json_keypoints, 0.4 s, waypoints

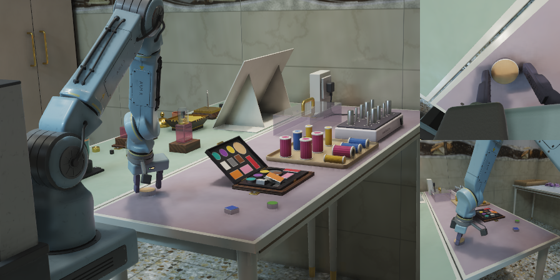R 503 139 824, 15 26 -95, 86 -51 0, 53. Camera -925 -1009 1375, 82 52 -23, 53 -85 -5
{"arm": {"points": [484.7, 107.8, 938.0, 472.0, 157.8, 823.7, 534.7, 120.8, 823.7]}}

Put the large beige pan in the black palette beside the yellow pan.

{"arm": {"points": [484.6, 108.5, 936.1, 476.2, 154.8, 821.5, 529.5, 123.5, 821.6]}}
